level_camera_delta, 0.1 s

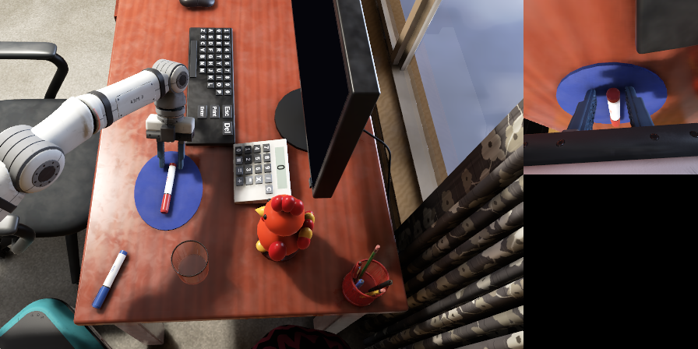R -176 992 545, -3 82 -57, 100 0 -5, 36. Camera 1752, 5 89 46, 100 -6 0

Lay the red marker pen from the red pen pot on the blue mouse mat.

R500499499500500500501
